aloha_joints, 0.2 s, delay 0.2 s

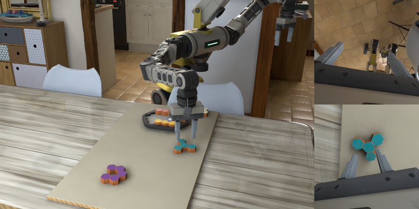R joints 83 64 -69 53 -102 100 19, 471 -561 63, -1 0 -100, -52 -86 1, 45. L joints -15 132 38 108 134 -92 39, 352 264 249, 0 0 -100, 0 -100 0, 110. Torso joints 234. Base. Camera 1188 -1325 645, -69 60 -40, 66 75 -1
[-0.262, 2.308, 0.671, 1.889, 2.336, -1.597, 0.677, 1.00, 1.452, 1.113, -1.211, 0.925, -1.772, 1.745, 0.330, 0.41, 0.234, 0.000, 0.000, 0.000]

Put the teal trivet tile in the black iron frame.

[-0.261, 2.308, 0.671, 1.890, 2.336, -1.598, 0.676, 1.00, 1.443, 1.129, -1.209, 0.936, -1.767, 1.739, 0.325, 0.41, 0.234, 0.000, 0.000, 0.000]
